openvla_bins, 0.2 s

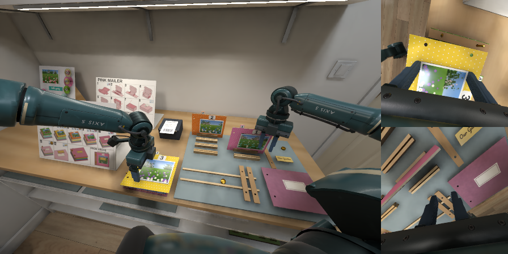R 309 81 522, -2 88 47, 81 29 -51, 28. L -182 153 493, -17 77 62, 16 -60 78, 94. Base. Camera 511, 0 -80 -61

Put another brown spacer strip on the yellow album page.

157 144 141 144 88 100 65 128 128 128 128 128 128 195 128 128 128
